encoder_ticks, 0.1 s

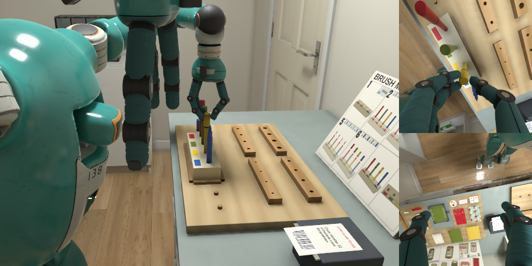R joints 131 104 -74 114 125 -115 -44, 321 -354 373, 0 0 -100, 0 100 0, 126, tips 0 -75 146, 12 74 147, -12 74 147. L joints 96 84 -64 130 -75 90 46, 367 235 179, 0 0 -100, 93 -38 0, 14, tips 0 16 146, 12 -17 146, -12 -14 147. Torso joints 449. Base. Camera 378 -688 493, -3 93 -37, 100 4 1
3536,3228,1208,3340,3471,740,1552,126,0,-75,146,12,74,147,-12,74,147,3142,3007,1321,3522,1189,3073,2573,14,0,16,146,12,-17,146,-12,-14,147,449,0,0,2048

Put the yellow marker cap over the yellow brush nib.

3536,3228,1208,3341,3471,740,1552,126,0,-75,146,12,74,147,-12,74,147,3152,3010,1329,3518,1203,3084,2572,30,0,24,146,12,-24,146,-12,-22,147,449,0,0,2048
